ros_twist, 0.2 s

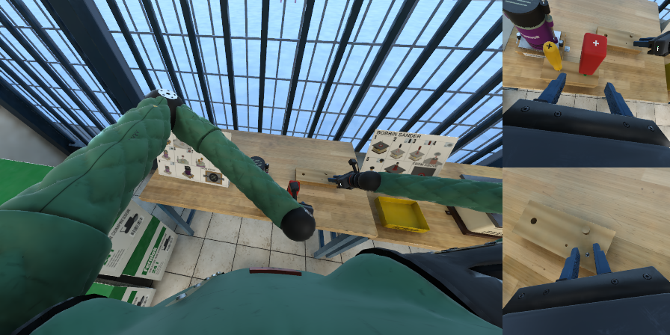R 566 -517 55, 61 20 -77, 31 -95 0, 26. L 397 -212 207, 62 -25 -74, -38 -93 0, 72. Base. Head -8 52. Camera 135 -19 800, 60 -8 -79, -14 -99 0

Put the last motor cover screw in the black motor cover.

right_twist: {linear: {x: -0.002, y: -0.004, z: 0.002}, angular: {x: 0.02, y: 0.02, z: 0.00}}
right_gripper: {position: 0.000}
left_twist: {linear: {x: 0.000, y: 0.000, z: 0.000}, angular: {x: 0.00, y: 0.00, z: 0.00}}
left_gripper: {position: 0.072}
cmd_vel: {linear: {x: 0.000, y: 0.000}, angular: {z: 0.00}}
head: {pan: 0.00, tilt: 0.00}
